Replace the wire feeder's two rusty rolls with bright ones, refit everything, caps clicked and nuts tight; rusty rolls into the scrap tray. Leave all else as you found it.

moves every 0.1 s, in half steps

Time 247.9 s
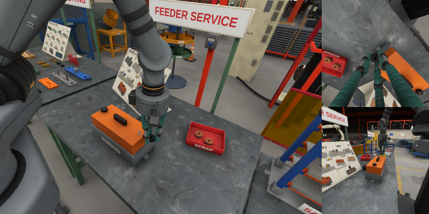C537 R497606347500600500439500421027e464484334

R439456548498426501500
R445474543500436500500
R464498529501456502500
R482516516501474502500
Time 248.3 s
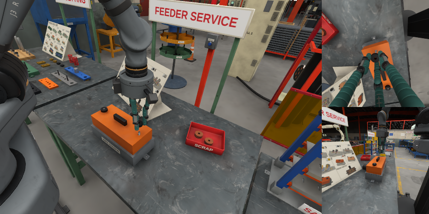C537 R486600355501600500482500402027e454479337

R495516506501488502500
hold
hold
hold
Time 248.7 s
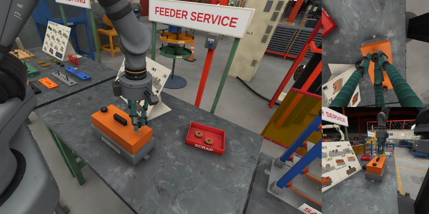C537 R485602356500600500487500401027e455480338

hold
hold
hold
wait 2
R502502499
